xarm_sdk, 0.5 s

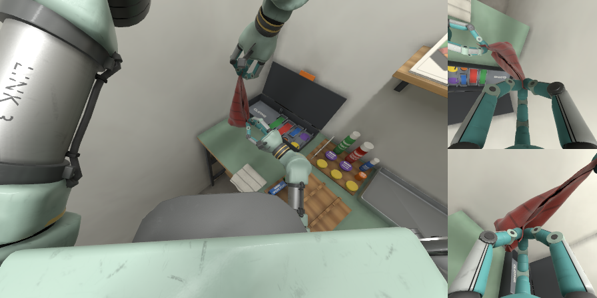R 525 -132 1031, 82 57 7, 49 -75 44, 0, tips 0 -8 143, 7 5 143, -6 5 142. L 563 -90 1220, 37 21 -91, 1 97 23, 0, tips 0 9 145, 4 -5 144, -6 -3 144. Base. Head -3 56. Camera 96 -5 1492, 55 -3 -83, -5 -100 0
right.set_servo_cartesian([524.8, -132.2, 1031.1, 80.8, -63.2, 133.3])
right.set_gripper_position(0)
right.move_thumb(0.0, -7.8, 143.3)
right.move_index(6.6, 5.5, 143.0)
right.move_middle(-5.9, 4.8, 142.1)
left.set_servo_cartesian([562.7, -89.6, 1220.0, 165.6, 20.8, 174.4])
left.set_gripper_position(0)
left.move_thumb(0.0, 8.9, 144.7)
left.move_index(4.3, -5.1, 144.0)
left.move_middle(-5.8, -2.8, 143.6)
base.move(0.0, 0.0, 0.0)
head.move(-3.0, 56.1)

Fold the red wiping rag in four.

right.set_gripper_position(113)
right.move_thumb(0.0, 12.1, 130.3)
right.move_index(-18.4, -10.5, 122.0)
right.move_middle(17.0, -9.3, 123.0)
left.set_servo_cartesian([562.6, -89.6, 1220.1, 165.6, 20.8, 174.5])
left.set_gripper_position(153)
left.move_thumb(0.0, -13.8, 129.8)
left.move_index(-21.6, 12.1, 120.5)
left.move_middle(20.9, 11.6, 120.9)
base.move(0.0, -0.1, 0.0)
